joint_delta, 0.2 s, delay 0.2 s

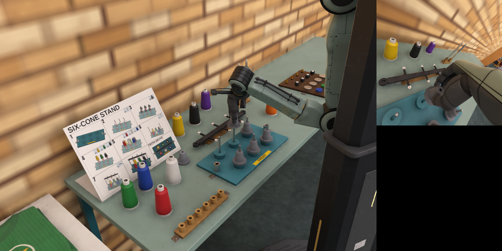R joints -51 -12 129 -39 -104 64, 377 170 979, 2 -1 -100, 88 -47 3, 22, tips 20 35 149, 31 76 150, 8 76 150, -13 52 67. Torso joints 774. Base. Camera -668 752 1667, 80 -29 -52, -38 -92 -7

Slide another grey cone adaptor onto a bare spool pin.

R500491477504525521485t501513497i499494499m500493498r500500500 B500500500
